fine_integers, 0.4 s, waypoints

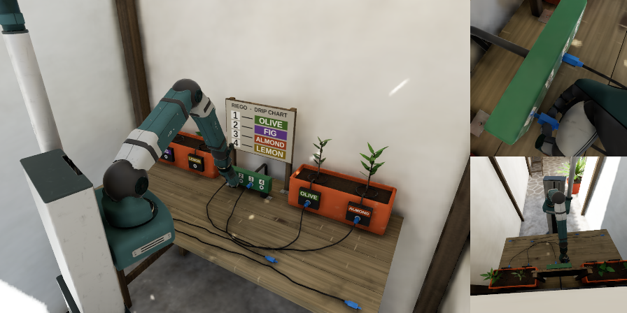R 613 257 50, 22 70 -68, 24 -71 -66, 2, tips 17 34 106, 18 58 107, 7 45 63. Base. Camera -192 -739 847, 58 67 -46, 75 -66 -1
61310,25684,4965,-23410,-1821,-3800,184,1723,3436,10580,1840,5768,10749,652,4472,6250,0,0,0

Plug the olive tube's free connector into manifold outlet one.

61995,25978,5153,-23456,-1521,-3658,0,2164,5558,9207,2331,3771,9438,650,4474,6241,5,0,-3
